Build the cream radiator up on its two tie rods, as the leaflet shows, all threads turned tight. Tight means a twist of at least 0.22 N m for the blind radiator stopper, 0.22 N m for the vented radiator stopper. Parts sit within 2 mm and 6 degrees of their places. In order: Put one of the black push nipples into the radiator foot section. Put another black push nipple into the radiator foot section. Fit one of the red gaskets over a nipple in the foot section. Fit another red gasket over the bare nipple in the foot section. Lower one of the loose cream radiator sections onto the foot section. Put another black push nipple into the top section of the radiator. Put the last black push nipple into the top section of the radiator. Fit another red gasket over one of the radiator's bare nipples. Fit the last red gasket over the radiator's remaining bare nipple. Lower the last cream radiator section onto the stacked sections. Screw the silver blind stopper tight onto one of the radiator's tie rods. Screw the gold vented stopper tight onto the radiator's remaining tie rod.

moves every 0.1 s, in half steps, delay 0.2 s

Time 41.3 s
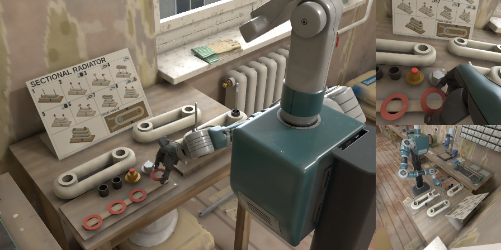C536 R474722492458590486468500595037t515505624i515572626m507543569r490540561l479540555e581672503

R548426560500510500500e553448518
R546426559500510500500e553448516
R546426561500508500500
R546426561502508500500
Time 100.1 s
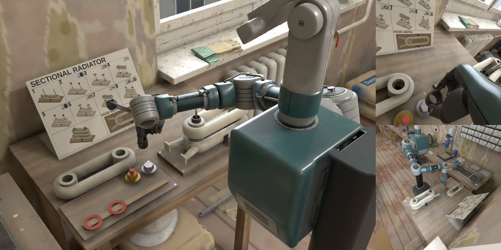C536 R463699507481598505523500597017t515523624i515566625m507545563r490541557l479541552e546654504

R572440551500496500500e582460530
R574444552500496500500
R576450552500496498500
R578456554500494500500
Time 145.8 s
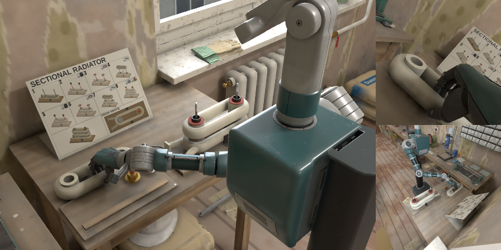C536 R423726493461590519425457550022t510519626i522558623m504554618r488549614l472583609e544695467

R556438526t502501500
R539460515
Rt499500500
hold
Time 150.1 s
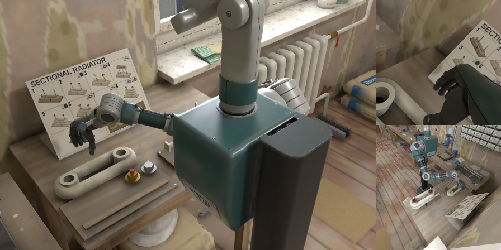C536 R408711510487599498417491555047t515503625i521567626m504563626r488561622l472570609e516684492

R500506502478498472500
R500508502478500474500
R498508502480500474500e452444505
R500506502482500477500e453438509
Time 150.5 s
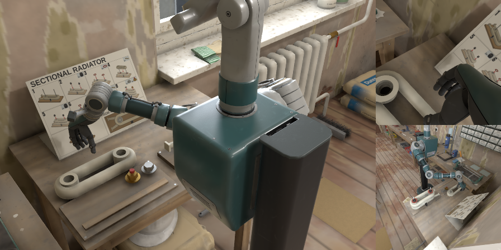C536 R409712511508598482417516553047t515503625i521567626m504563626r488561622l472570609e507676493

R500504504483500479500
R502506500487500485500e464454499
R502502498493500489500
R502500500
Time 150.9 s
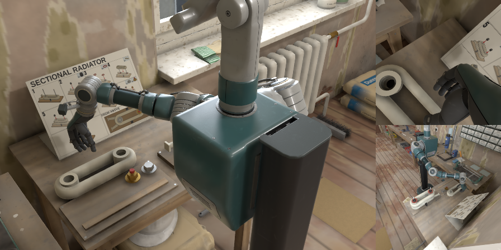C536 R410714512525592469422538549047t515503625i521567626m504563626r488561622l472570609e497665494

R500498498498500498500
hold
hold
hold
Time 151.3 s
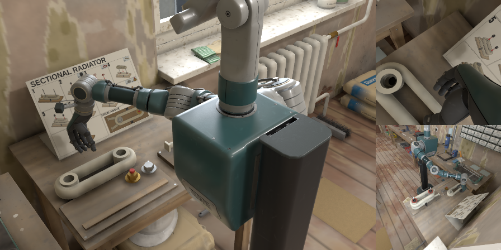C536 R410714512530589465424544548047t515503625i521567626m504563626r488561622l472570609e494661493

hold
R502500496
hold
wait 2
R504512498e502496504
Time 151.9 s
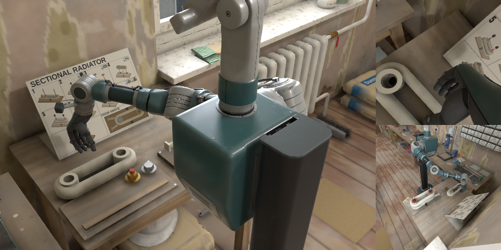C536 R410714512530589465424544548047t515503625i521567626m504563626r488561622l472570609e494661493

R504528498e504494504
R506542500e500498500
R504550498e494500494
R502554496e491498487
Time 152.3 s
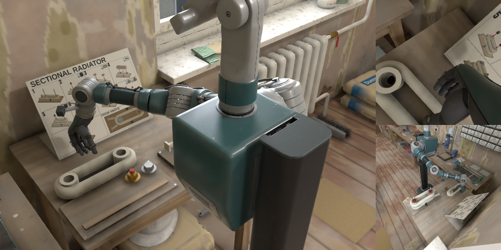C536 R410718512530589465424544548047t515503625i521567626m504563626r488561622l472570609e495660494

R502550496e487498487
R504542496e491498487
R507536492e497502492
R509524487502500502500e508508505
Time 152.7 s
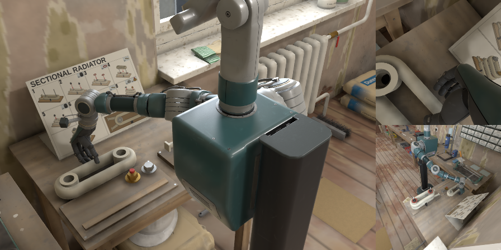C536 R411729512530589465424544548047t515503625i521567626m504563626r488561622l472570609e494661493

R511514485
R511504489
hold
hold
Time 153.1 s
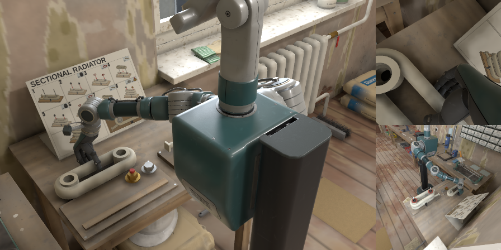C536 R412734510529589466424543548047t515503625i521567626m504563626r488561622l472570609e496662494

hold
Rt500512500i500493500m500494500r500493500
Rt500527500i501492500m500488496r501486494
Rt499527499i501491499m500487495r501486494
Rt503535491i500502499m500502500r500499500
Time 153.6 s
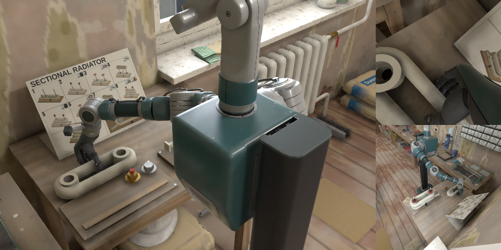C536 R413734510529589465424543548044t515505625i521566626m504562626r488560622l472570609e497663494

Rt502536488i499490498m501489494r501490494
Rt500534488i499486496m502485492r502487493
Rt497529489i499482495m502482490r502487493
Rt496530489i499485495m501484491r502487493
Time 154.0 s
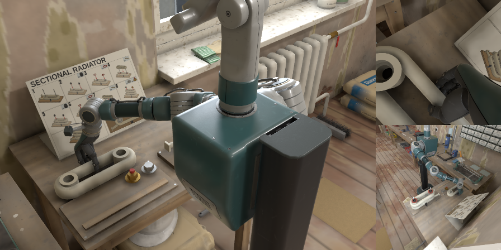C536 R413734509529589466423543548022t516525624i521565626m503560625r487555620l472570609e497663495

Rt494532489i499487496
Rt493533488i499489496r502487493
Rt493533488
R500496498498500498500
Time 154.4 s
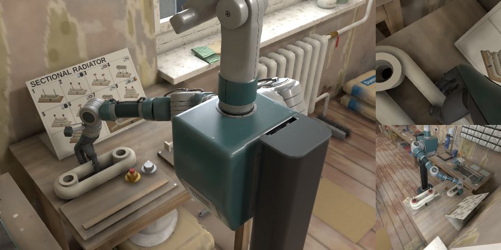C536 R413735510528590466423543548022t515523624i521562626m506558625r487553619l472570609e497664495

hold
hold
R502478498
R504460498e505480518
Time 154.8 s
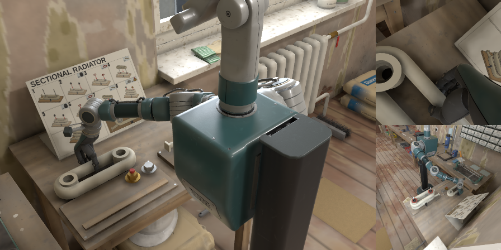C536 R413735510529589466424543548022t514523624i521562626m506558624r488553619l472570609e496663494

R510434503
R518412505t501531489r501487493
R533400514
R549406522t499532489
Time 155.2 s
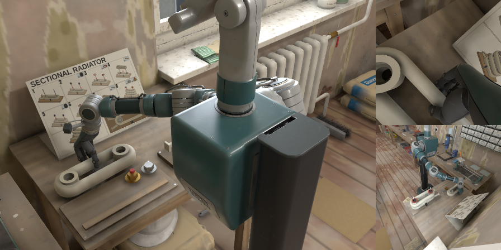C536 R413730510529590466424543548022t514523624i521563626m506559625r488554619l472570609e500662499

R558418526t495531489r502487493
R562428527t491530489r502488493
R564432527t489531489e556478536
R564432529e554478532
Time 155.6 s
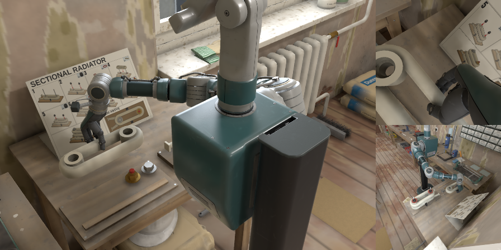C536 R423713514528590467424542549022t518524624i521564626m506559625r488553618l472570609e511658509

R564432529e554476528
R562432527e550472526
R562432527498500498500e550472524
R564434527e549476520
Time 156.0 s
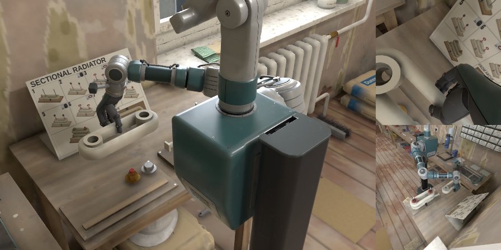C536 R436700521528590466423542549022t513523624i521563626m506559625r488555619l472570609e525654517

R566434529e549472518
R566436529e545466517
R568440531e551464516
R570446531e553468512
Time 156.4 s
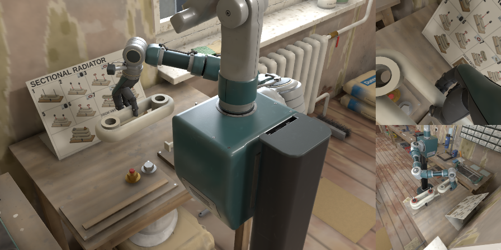C536 R450689527527590467423541549022t512523624i521562626m506559625r488555619l472570609e538650522

R574454531e556478506
R576460534e554480504
R580468534e558484500
R582472536e556486498
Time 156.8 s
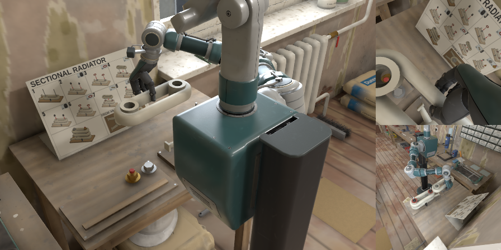C536 R465679534527590467423541549022t512523624i521562626m506559625r488555619l472570609e551644524

R582480534e559488494
R580486536e557488492
R580490536e555488490
R582490536
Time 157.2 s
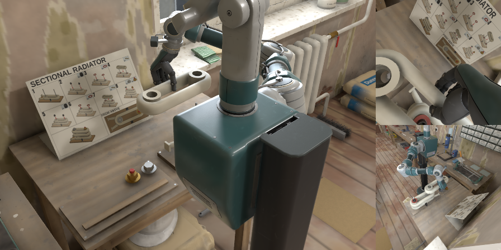C536 R483675542527590467423541549022t512523624i521562626m506559625r488555619l472570609e565641524

R582490536
R582490534496502494500
R578490534
R572490529496500496500
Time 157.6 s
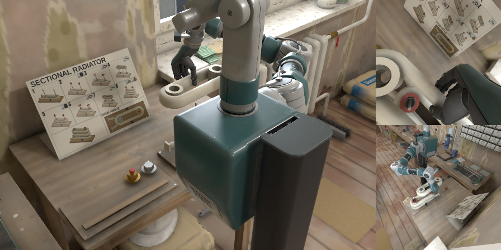C536 R500675551527590466423542549022t512523624i521562626m506559625r488555619l472570609e578639521

R556490524
R541488517
R520490505
hold
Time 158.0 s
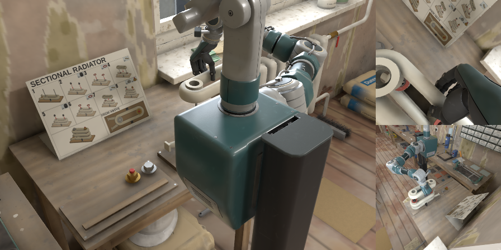C536 R515675558528590466424543549022t512523624i521562626m506559625r488555619l472570609e587638518

hold
R498490498
R498490498496502496500
R498498498496506494500
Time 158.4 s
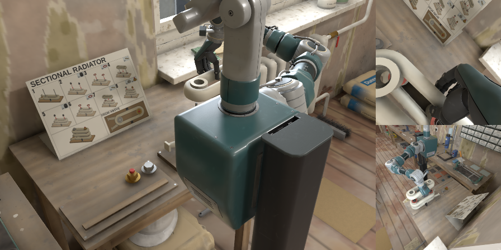C536 R518675559528590466424543549022t512523624i521562626m506559625r488555619l472570609e588637517

R496508496497510492500
R496518496497508492500
R496522496496506494500
R498526498
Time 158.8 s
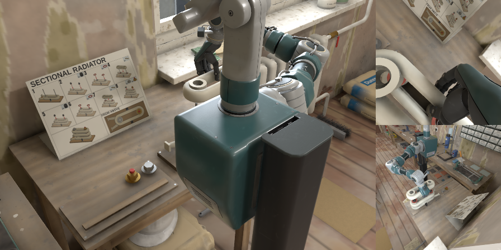C536 R518677559529589464427545551022t512523624i521562626m506559625r488555619l472570609e588638517

R498530498
R498536498
R498538496
R500532496
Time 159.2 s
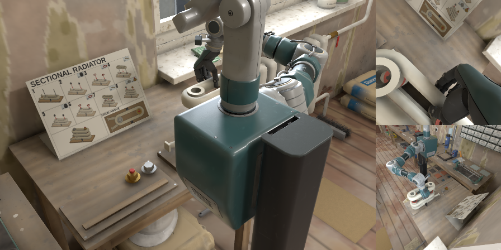C536 R517684559529588463429546553022t512523624i521562626m506559625r488555619l472570609e588640517

R500520498
R500506498
hold
hold
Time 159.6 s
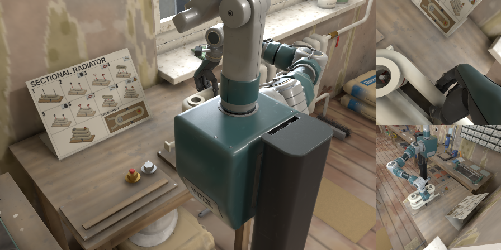C536 R517693559529588463429546553022t512523624i521562626m506559625r488555619l472570609e588643516

R498488498
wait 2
R498488498
R496488496
hold
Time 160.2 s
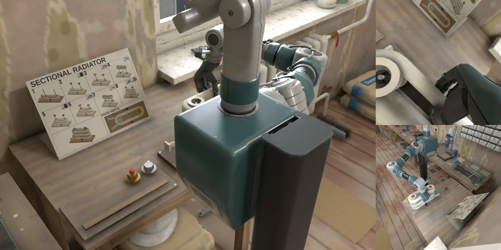C536 R517694559529588463429546553022t512523624i521562626m506559625r488555619l472570609e588643516

hold
hold
R502492498e500492500
R504498500
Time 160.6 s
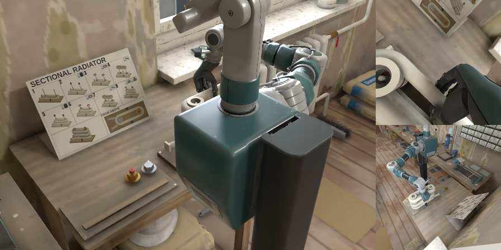C536 R517694559529588463429546553022t512523624i521562626m506559625r488555619l472570609e588643517

R502502500
R498504498
R498506496
R500506498
